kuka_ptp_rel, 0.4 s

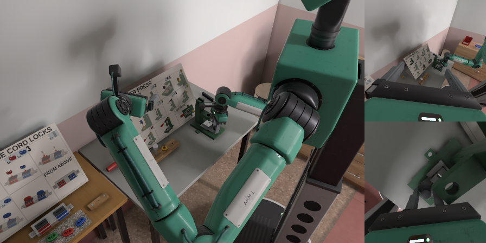R joints -11 2 -11 114 3 -98 154, 388 -176 35, 7 7 -99, 61 -79 -1, 33. L joints 27 62 6 113 122 -79 137, 499 330 570, 26 -88 -39, -97 -24 -10, 110. Torso joints 816. Base. Camera 95 883 1081, 30 -67 -68, -91 -42 1

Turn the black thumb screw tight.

R: PTP_REL {A1 0.16, A2 1.13, A3 -0.74, A4 0.89, A5 1.16, A6 -0.42, A7 -2.46}
